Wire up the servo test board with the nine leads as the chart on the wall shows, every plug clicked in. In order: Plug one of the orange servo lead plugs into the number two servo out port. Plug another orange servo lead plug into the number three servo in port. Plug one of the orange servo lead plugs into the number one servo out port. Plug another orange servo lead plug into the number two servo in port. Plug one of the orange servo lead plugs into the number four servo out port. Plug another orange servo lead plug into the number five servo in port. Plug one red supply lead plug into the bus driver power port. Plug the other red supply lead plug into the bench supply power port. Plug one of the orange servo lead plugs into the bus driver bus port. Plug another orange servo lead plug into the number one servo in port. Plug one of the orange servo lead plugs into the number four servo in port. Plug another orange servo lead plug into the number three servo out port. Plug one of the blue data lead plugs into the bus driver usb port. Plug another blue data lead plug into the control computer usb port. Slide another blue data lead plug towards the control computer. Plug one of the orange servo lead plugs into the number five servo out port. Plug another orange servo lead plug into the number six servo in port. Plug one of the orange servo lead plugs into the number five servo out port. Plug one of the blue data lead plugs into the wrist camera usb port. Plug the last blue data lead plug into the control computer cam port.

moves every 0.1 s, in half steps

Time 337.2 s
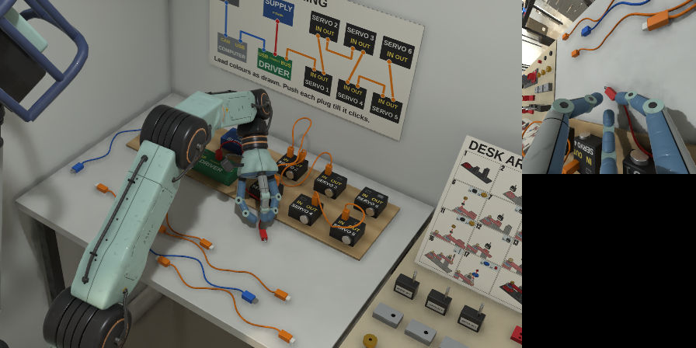C540 R514779545514569429483572567022t500481647i517509647m484509646e468706518

hold
hold
R507510481t500498500i501501500m499501500
R510522464
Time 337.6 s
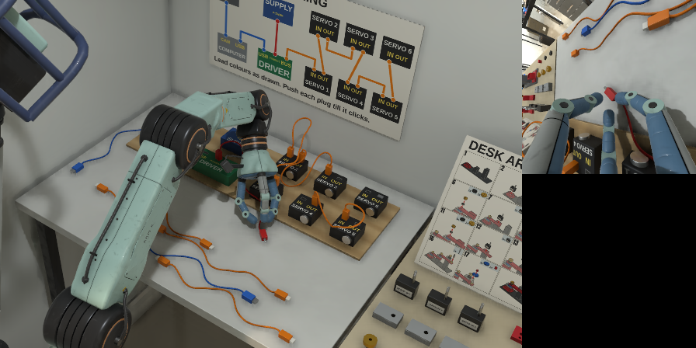C540 R514780544514569429483572567023t500481647i517509647m483509646e468705517

R509524470
R503520488
R501516498
R500510500
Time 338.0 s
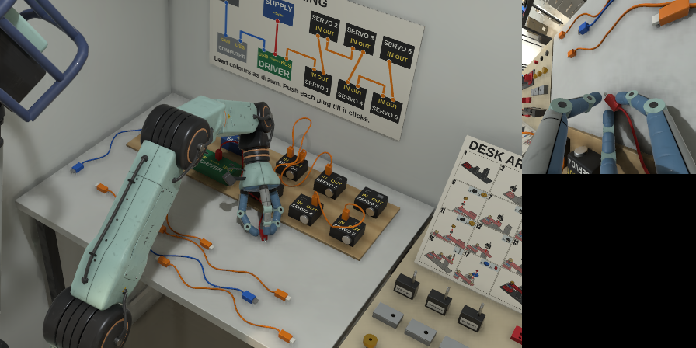C540 R515784540514569429484572567024t500479647i518509646m483508646e469704516

Rm499502501
Rm499503501
Ri500503501m499504502
Ri500504501m498505502
Rt500506500i495501501m503502502
Ri495500501m504501501
